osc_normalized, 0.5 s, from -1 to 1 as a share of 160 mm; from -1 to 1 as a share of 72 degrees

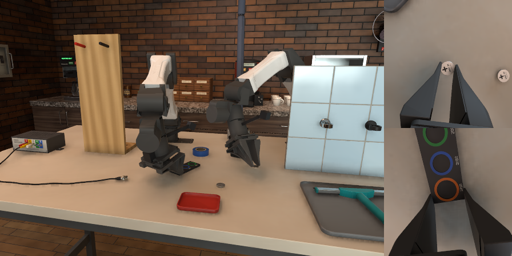R 421 -221 14, -22 14 -97, 55 83 0, 43. L 439 16 54, 48 24 -84, 45 -89 0, 19. Camera 1183 -95 333, -97 -10 -24, -10 99 0

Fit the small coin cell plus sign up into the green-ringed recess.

[-0.072, 0.196, 0.350, -0.012, 0.001, -0.104, 0.11, -0.461, -0.361, 0.390, 0.004, -0.084, -0.160, 0.55]
